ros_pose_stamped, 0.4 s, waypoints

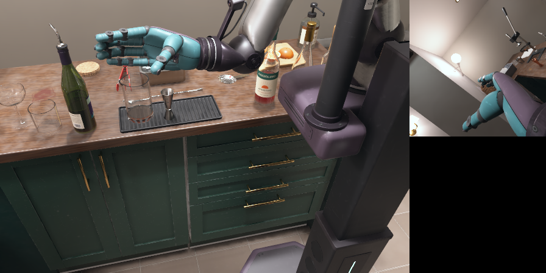R -33 530 486, -70 71 13, 72 68 14, 96, tips 15 -12 123, 21 106 124, 4 106 125, -13 107 122, -28 104 102. Camera -548 518 740, 74 -16 -65, -22 -98 0
pose: {position: {x: -0.0326, y: 0.5301, z: 0.4858}, orientation: {x: -0.212, y: -0.627, z: -0.336, w: 0.670}}
gripper: {position: 0.0960}
thumb: {thumb_x: 0.0149, thumb_y: -0.0120, thumb_z: 0.1231}
index: {index_x: 0.0211, index_y: 0.1056, index_z: 0.1242}
middle: {middle_x: 0.0039, middle_y: 0.1063, middle_z: 0.1253}
ring: {ring_x: -0.0126, ring_y: 0.1067, ring_z: 0.1216}
little: {little_x: -0.0281, little_y: 0.1043, little_z: 0.1022}

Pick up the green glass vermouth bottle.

pose: {position: {x: -0.0332, y: 0.5297, z: 0.4722}, orientation: {x: -0.212, y: -0.627, z: -0.336, w: 0.670}}
